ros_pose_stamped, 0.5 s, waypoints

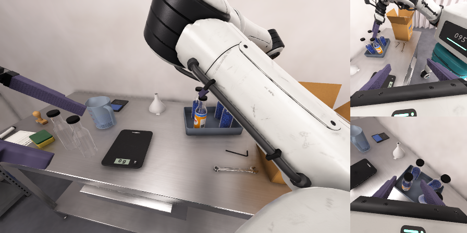R 511 -472 238, 65 -3 -76, -5 -100 0, 85. L 402 13 335, -31 -72 -62, -93 36 5, 128. Camera 143 -48 489, 68 -45 -58, -55 -83 0
right_pose: {position: {x: 0.5114, y: -0.4724, z: 0.2382}, orientation: {x: 0.937, y: -0.022, z: 0.350, w: 0.007}}
right_gripper: {position: 0.0848}
left_pose: {position: {x: 0.4023, y: 0.0126, z: 0.3354}, orientation: {x: 0.517, y: -0.738, z: 0.227, w: 0.371}}
left_gripper: {position: 0.1280}

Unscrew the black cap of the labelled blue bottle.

right_pose: {position: {x: 0.5515, y: -0.4737, z: 0.1912}, orientation: {x: 0.937, y: -0.022, z: 0.350, w: 0.007}}
right_gripper: {position: 0.0658}
left_pose: {position: {x: 0.4028, y: 0.0122, z: 0.3351}, orientation: {x: 0.517, y: -0.737, z: 0.226, w: 0.371}}
